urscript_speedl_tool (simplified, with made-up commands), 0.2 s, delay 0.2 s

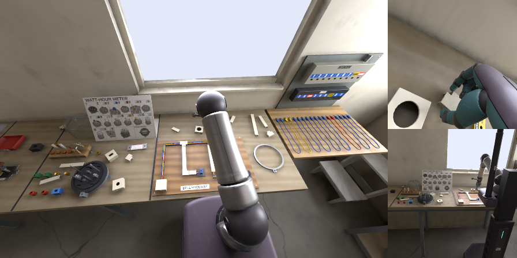R 106 793 688, 0 100 0, 23 0 97, 23, tips 15 20 125, 15 73 125, 6 44 74, -10 40 66, -22 39 60. Base. Head -4 51. Camera 1672, 0 77 63, 100 0 0

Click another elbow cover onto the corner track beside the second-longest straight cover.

speedl(in_tool([0.000, -0.002, 0.004, 0.00, 0.00, 0.00]), a=5)
rq_move(221)
set_thumb([0.000, 0.014, 0.000])
set_index([0.001, -0.014, 0.000])
set_middle([0.000, 0.000, 0.000])
set_ring([0.000, 0.000, 0.000])
set_little([0.000, 0.000, 0.000])
set_base([0.000, 0.000, 0.00])
set_head([0.00, 0.00])
